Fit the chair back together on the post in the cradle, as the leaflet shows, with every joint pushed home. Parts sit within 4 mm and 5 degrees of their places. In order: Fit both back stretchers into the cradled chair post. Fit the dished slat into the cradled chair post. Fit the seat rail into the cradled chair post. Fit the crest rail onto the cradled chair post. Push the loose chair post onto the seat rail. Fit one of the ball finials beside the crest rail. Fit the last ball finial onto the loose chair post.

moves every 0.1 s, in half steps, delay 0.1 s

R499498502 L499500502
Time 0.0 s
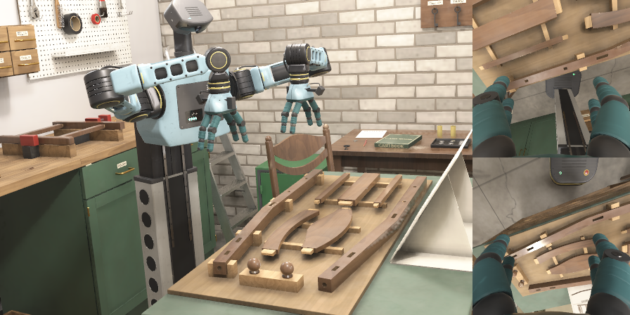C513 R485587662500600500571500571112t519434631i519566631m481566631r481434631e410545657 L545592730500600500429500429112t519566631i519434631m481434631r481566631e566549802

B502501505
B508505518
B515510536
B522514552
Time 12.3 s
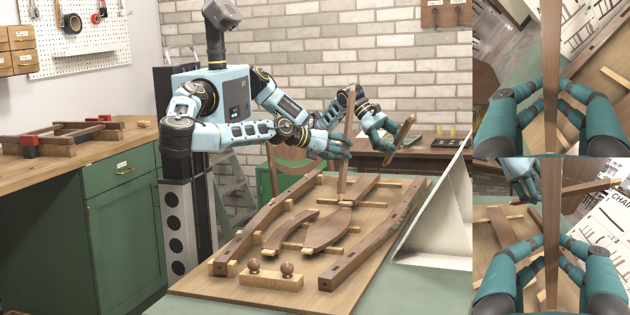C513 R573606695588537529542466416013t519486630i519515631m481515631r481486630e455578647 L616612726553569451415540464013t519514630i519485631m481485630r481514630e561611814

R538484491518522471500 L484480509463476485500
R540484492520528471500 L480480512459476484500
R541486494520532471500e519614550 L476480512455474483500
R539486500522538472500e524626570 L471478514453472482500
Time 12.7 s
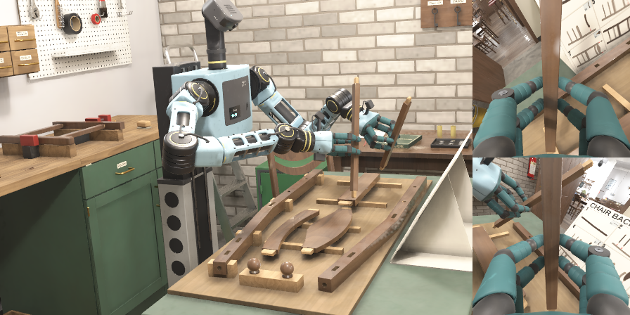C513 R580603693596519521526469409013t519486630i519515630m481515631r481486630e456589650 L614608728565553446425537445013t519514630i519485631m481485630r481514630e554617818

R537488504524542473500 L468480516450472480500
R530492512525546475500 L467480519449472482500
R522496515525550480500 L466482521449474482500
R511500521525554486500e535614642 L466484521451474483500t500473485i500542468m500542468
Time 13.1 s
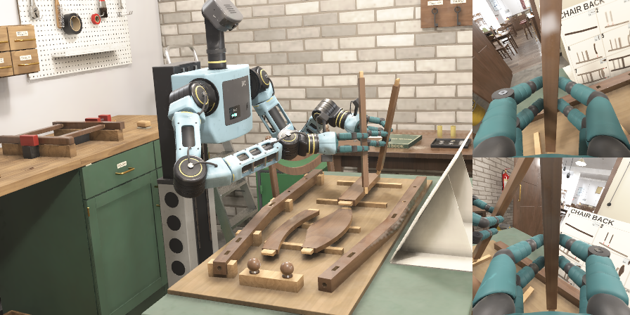C513 R586601693600503501502479402013t519486630i519515630m481515631r481486630e460609662 L609604730578530446439525425013t519514630i519485631m481485630r481514630e542625821

R502500527524556488500e535596647 L466486521453476484500e408530499
R495502530523554490500 L469490518456478485500e414524494
R490502532522550493500 L472492517463482485500
R487502527519540496500 L478494513472486489500
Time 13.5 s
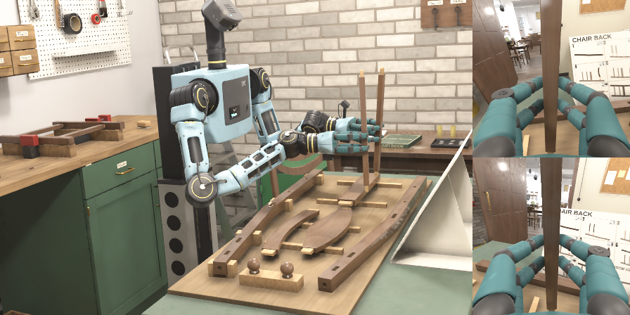C513 R586601696596499472472492404013t519486630i519515630m481515631r481486630e465626685 L604602734587509452451508413013t519514630i519485630m481485630r481514630e527631821

R489500522514528497500 L484496509481490493500
R493500512
R496500505503508499500
hold
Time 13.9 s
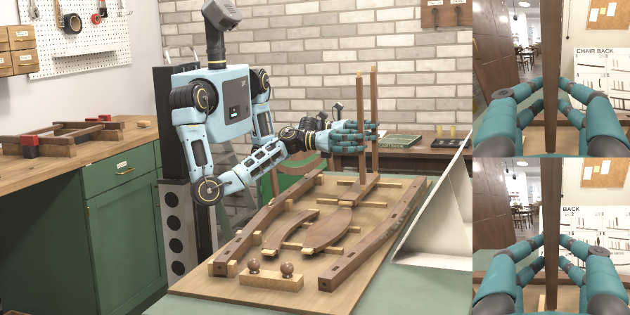C513 R585601699590500457457500410013t519486630i519515630m481515631r481486630e468631699 L602601735590500456456500410013t519514630i519485630m481485630r481514630e519632820

L497498501
R499498504
hold
B497500500
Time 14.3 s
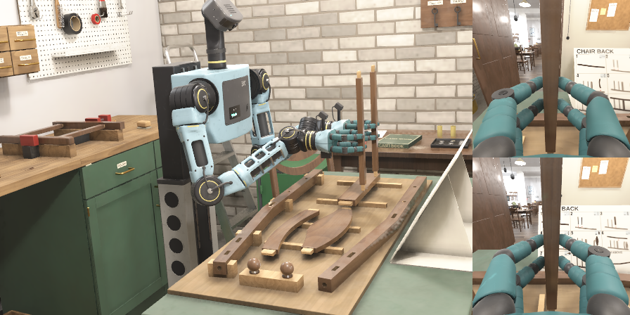C513 R585601699590500456456499410013t519486630i519515630m481515631r481486630e468631700 L602601735590500456456500410013t519514630i519485630m481485630r481514630e518632820

B487500500
L496498500498500499500 B474500500
R490494505501500498500 L490494505 B460500500
B449500500
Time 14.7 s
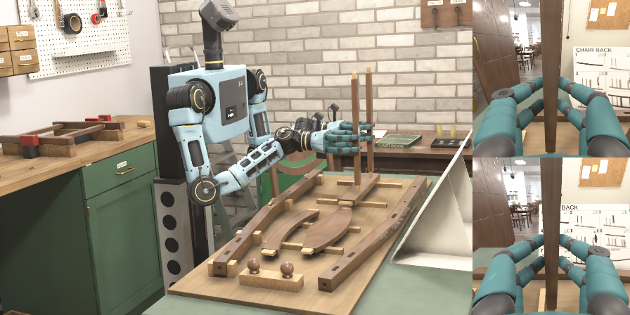C513 R579602702590500456456499410013t519486630i519515630m481515631r481486630e464631702 L597602738590501456456500410013t519514630i519485630m481485630r481514630e513632822

B441500500
Rt500527485i500459467 B436500500
B435500500
B437500500
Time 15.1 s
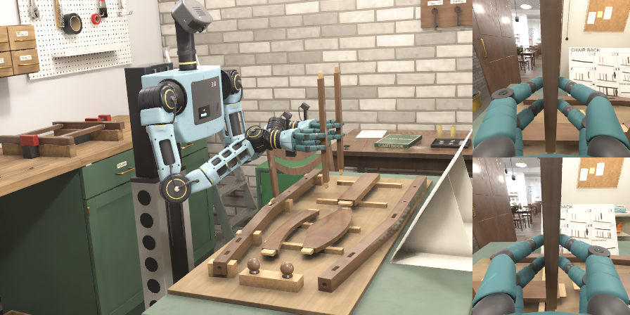C513 R556601713590500456456500410013t519486630i519515630m481515631r481486630e443631713 L573601749590500456456500410013t519514630i519485630m481485630r481514630e492632832

Li500542467m500542467 B442500500
B451500500
B462500499
B475500499
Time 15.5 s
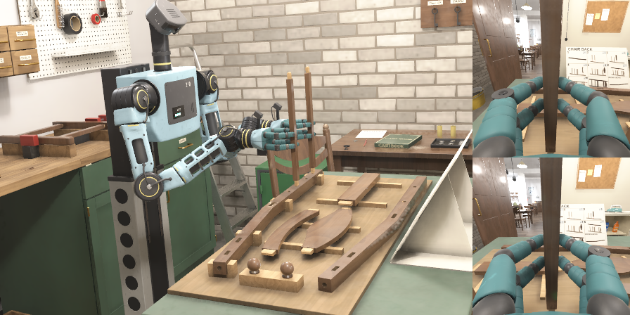C513 R535600723590499456456500410013t519486630i519515630m481515631r481486630e421631723 L552600759590500456456500410013t519514630i519485630m481485630r481514630e471632843

hold
hold
hold
hold
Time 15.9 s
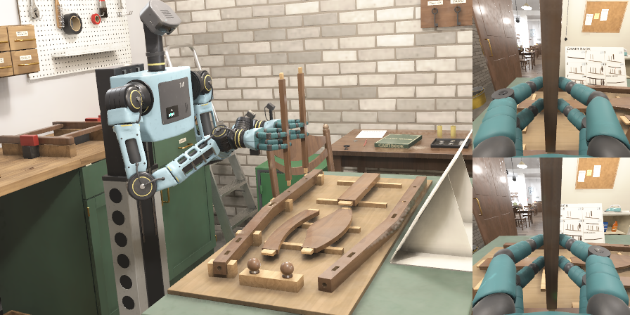C513 R532601724590500456456500410013t519486630i519515630m481515631r481486630e415631726 L549601760590500456456500410013t519514630i519485630m481485630r481514630e465632845

hold
hold
R493504502 L493504502
R495514502499500502500 L496514500502500501500
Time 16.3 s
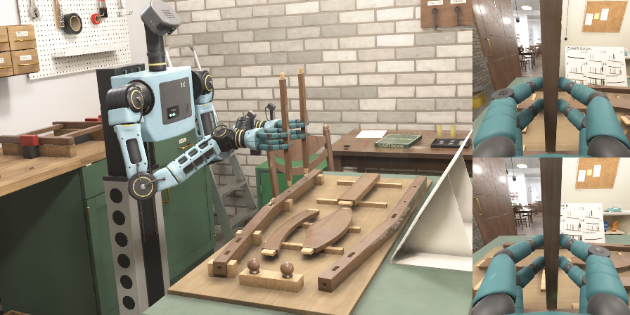C513 R531601724590500456456500410013t519486630i519515630m481515631r481486630e415631726 L549601760590500456456500410013t519514630i519485630m481485630r481514630e465632845

R493522502 L494522500
R490524503 L491524501502498501500
R493524502 L493524502
R496524500 L496524500
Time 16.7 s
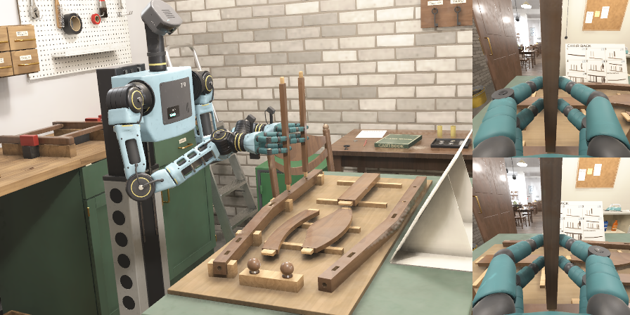C513 R531604725590500456456499410013t519486630i519515630m481515631r481486630e413631726 L548604760590501457457500410013t519514630i519485630m481485630r481514630e463633846

R497524501 L497524501
R497524501 L497526501
R497522501 L497522501
R497518501 L497516501
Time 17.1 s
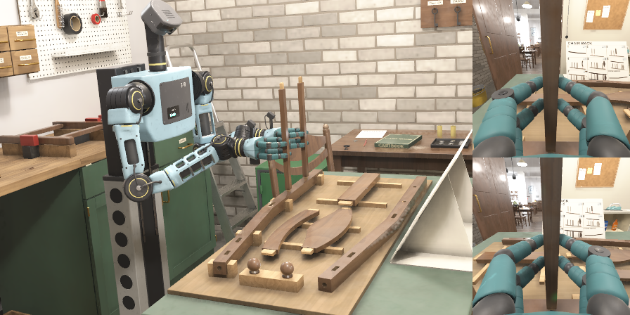C513 R531608724590500456456500410013t519486630i519515630m481515631r481486630e412631727 L548608760590501457457500410013t519514630i519485630m481485630r481514630e461633846

L497510501
R497504501501500503500t500526486m500458467 L497504501499500502500
hold
hold
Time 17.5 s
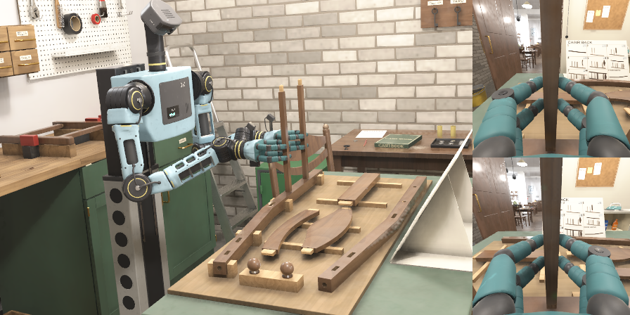C513 R530610725590500456456500410013t519486630i519515630m481515631r481486630e411631727 L548610760590500457457500410013t519514630i519485630m481485630r481514630e460633846

hold
R497502501500500500500t500520490i500466478m500466478r500533479 Lt500480491i500535478m500535478r500467479
R497500501t500507498i500487495m500487495r500512495 L497500501t500493498i500513495m500513495r500487495
Rt500499500i500501500m500501500r500499500 Lt500501500i500499500m500499500r500501500
R497500501t500497500i500503500m500503500r500497500 Lt500503500i500497500m500497500r500503500
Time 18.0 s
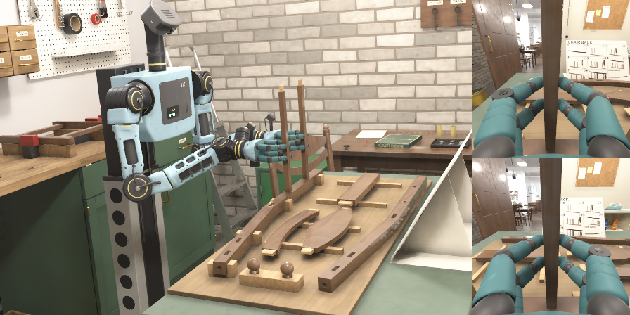C513 R530610725590500456456500410014t519485630i519515630m481515631r481485630e411631727 L548610760590501457457500410014t519515630i519484631m481484631r481515631e460633846

R489500506t500495500i500505500m500505500r500495500 L489500506t500505500i500495500m500495500r500505500
R476500512t500490500i500510500m500510500r500490500e482500497 L476500512t500510500i500491500m500491500r500511500e489500517
R453498522t500491501e464500499 L453498522i500491500m500491500
R435498530499500502500t500494501i500506500r500494500e448500501 L434496532i500494500m500494500r500507500
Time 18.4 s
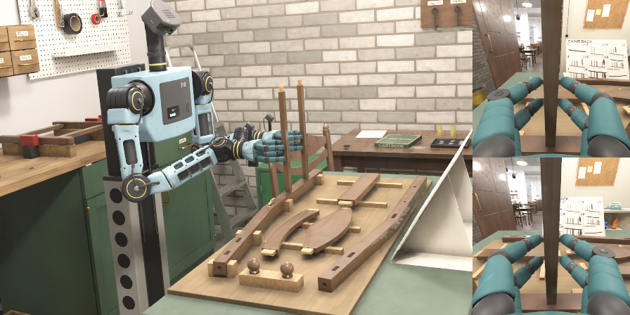C513 R528610725590501456456500410029t519477630i519522631m481522631r481478631e410632727 L546610761590501457457500410028t519522630i519478631m481478631r481522631e459633847

R428500530497498507500e443498497 L432498538504502501500t500502501
R436504522492494514500m500501500 L442500538509504504500
R458512503486490525500 L469506531517506507500
R478518485481486533500t500494500i500506500m500506500r500494500 L493512523524506509500
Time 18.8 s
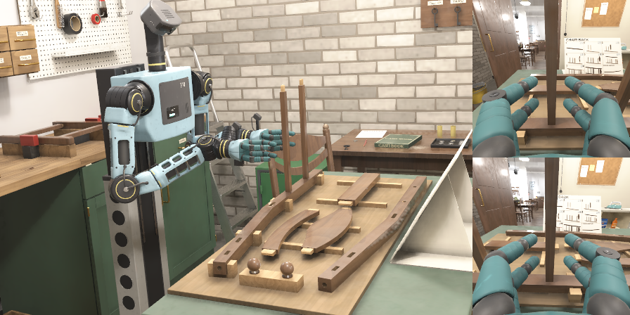C513 R517611730591504458458495409036t519473631i519526631m481527631r481474631e401631726 L535611767589504455455502411036t519526631i519474631m481473631r481527631e453632855

R492522471477482543500t500491500i500509500m500509500r500491500 L511516515528508511500
R497524463476480546500m500508500 L520518514530512512500
R496526460475478548500e513466413 L523518513529514513500
R495526457475478548500e514460409 L522518515529514513500
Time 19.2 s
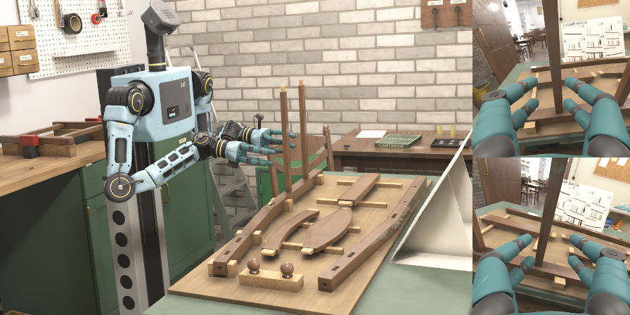C513 R516615725592521466471475408052t519465631i519534631m481534631r481466631e399629717 L537614770586516452450513414036t519526631i519473631m481473631r481527631e457631860

R492526454476476546500e514452409 L522518515529514513500
R489524451477476547500e513448413 L522518515528514515500t500506500i500495500m500495500r500505500
R486524447479474548500 L522516515528516515500t500518500i500483500m500483500r500517500
R484522447481474548500 L522516515528516515500i500483500m500483500r500517500
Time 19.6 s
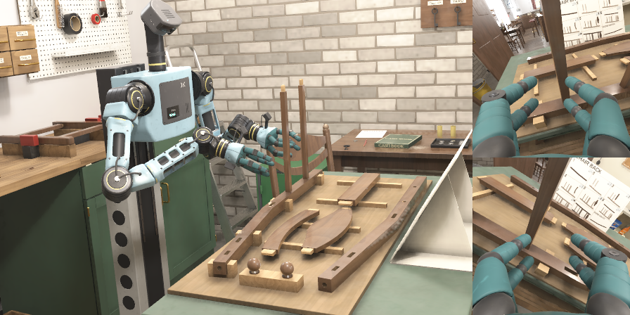C513 R515620718587541474493457410054t519465631i519535631m481535631r481465631e401621702 L541617772580531450442522421041t519529631i519472631m481471631r481529631e467630864

R481522443481474548500 L522514515526516515500
R478522440483472549500 L522514515526516515500
R475520437485472550500 L522514515526518516500
R472518435487470551500 L520514514526518516500
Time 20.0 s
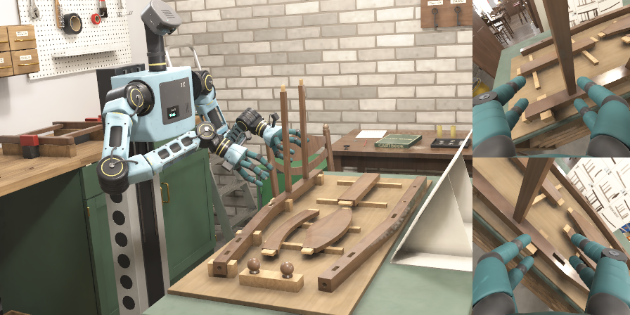C513 R512625708577561481520449417054t519465631i519535631m481535631r481465631e402611690 L545621774572546448433528431071t519544631i519457631m481457631r481543631e477627867

R469514432489470549500 L521514512526520516500
R464514428489468549500 L521514512524520516500
R461514425493468551500 L521512512524520516500
R458512421493466551500 L521510512524520516500e552470503
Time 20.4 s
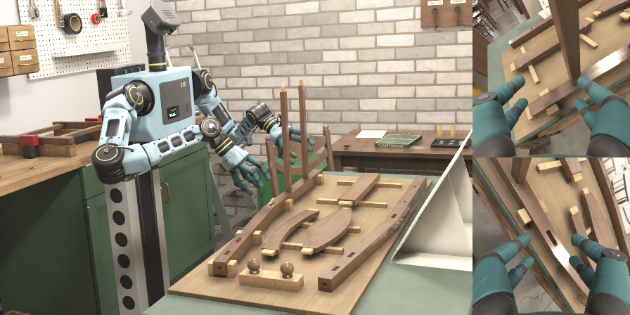C513 R506628697559580488548453426054t519464631i519535631m481535631r481465631e402601682 L548623776562559448423531444072t519544631i519456631m481456631r481544631e486623868

R454510420497466551500 L519508512522522515500
R450508418497466551500 L520506510522522515500
R447506415499468551500 L518506509520522514500
R445506414499468551500 L519504507520522514500
